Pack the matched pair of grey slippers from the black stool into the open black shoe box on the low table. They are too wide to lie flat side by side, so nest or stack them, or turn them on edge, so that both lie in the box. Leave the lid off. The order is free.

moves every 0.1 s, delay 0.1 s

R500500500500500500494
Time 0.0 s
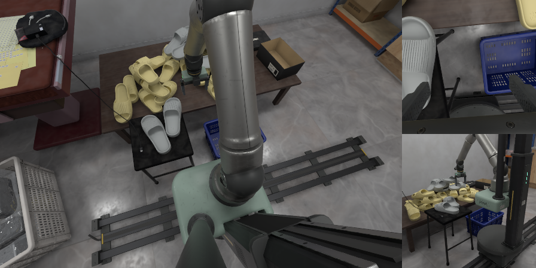C564 R493663391500600500596500529110e511537333

R488500493503508499500
R469500482507520498500
R456499476510527496500
R455499475510529496500
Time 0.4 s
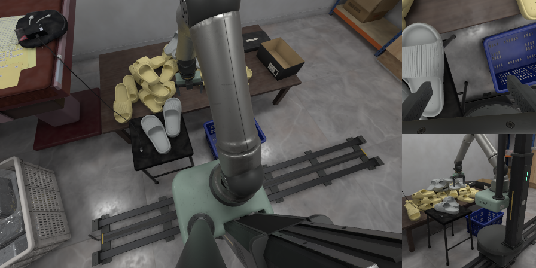C564 R484663385503600507599497510104e504536329

R455499473510529495500
R457500473509530494500
R456500473508530493500
R457500473508529493500
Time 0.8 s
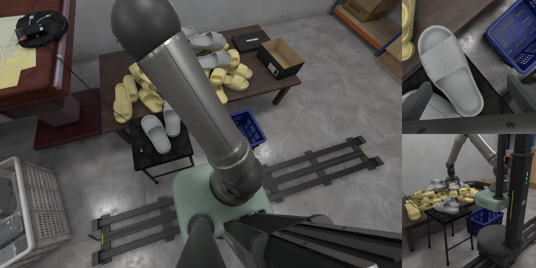C564 R462663372519597517591490459104e475538307

R456499472507529492500
R458500471506529491500
R458505471504526492500
R457511472503522493500
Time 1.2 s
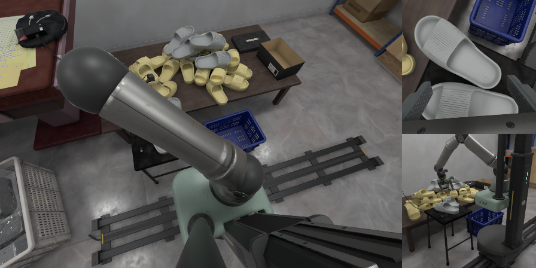C564 R443663360537592513563485424104e457550294

R459519474502515495500
R461526475501508497500
R473522483501504499500
R489510493
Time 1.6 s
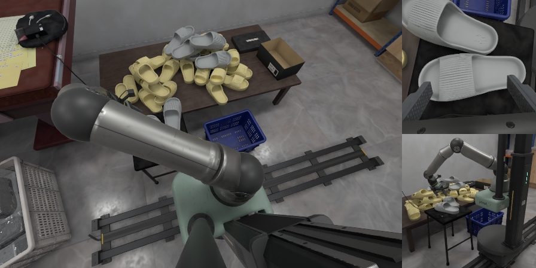C564 R428673349545589509549484414104e447564289

hold
R500500500
hold
R498508503502499497500
R495521507505499491500
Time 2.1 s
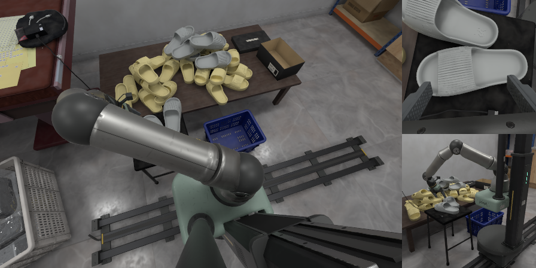C564 R427673349544589509549485414104e446564289

R495531509507499489500
R497533509506499491500
R500530506504499495500
R502526503502499498500
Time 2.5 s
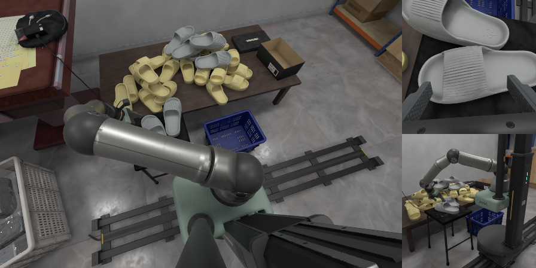C564 R425685352556581517548485414104e439581289

R503521501
R503518501
R502512501
hold
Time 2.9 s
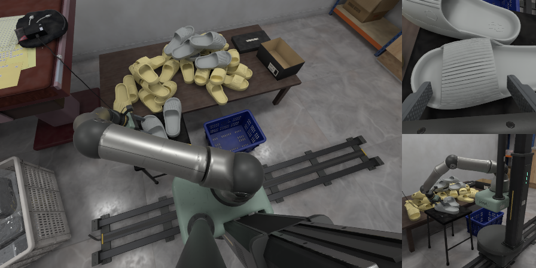C564 R426695353557580519549485414104e437589290

hold
R500500500500500500460
R500500500500500500460
R499500500500500500460
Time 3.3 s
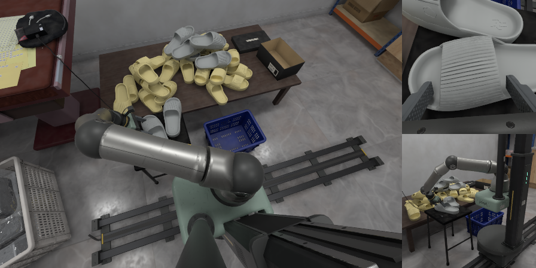C564 R426696353557580519549485414086e437590290

R500500500500500500490
R500500500500500500490
R500500500500500500490
hold
R500493500
R500482500
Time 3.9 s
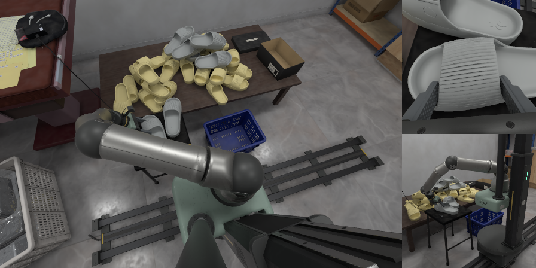C564 R426696353557580519549485414081e437589290

R499469500498500503500
R498460499495500508500
R497452498491500515500
R496445498486500521500
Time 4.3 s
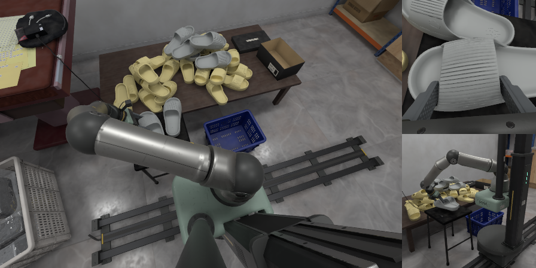C564 R426684353552584516550486415081e441577290

R501445504483495524500
R510451514482487523500
R521465526484478518500
R530483537488471513500
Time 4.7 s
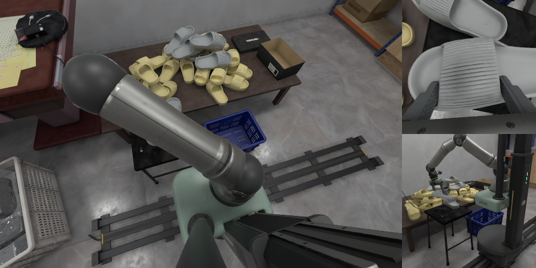C564 R428659357517598496567485427081e465546305

R536494542489468509500
R539496544490467506500
R539497544490466505500
R539497543489466503500
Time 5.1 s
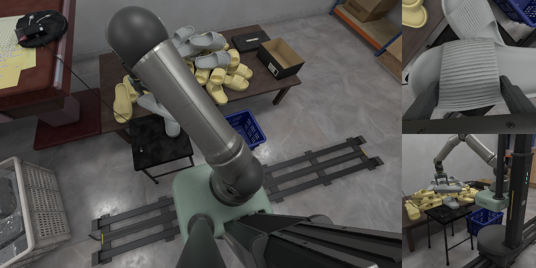C564 R442656373509599487592487464081e476545319

R540497543489467502500
R541496543489467501500
R542496544489466499500
R542497544489466498500
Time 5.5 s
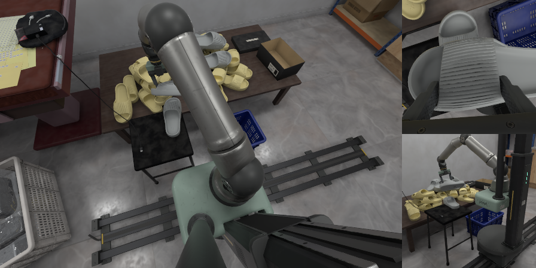C564 R459654392515596476598489517081e485553336

R542497544489466496500
R543496545490466494500
R543496545491466493500
R544495547492466492500
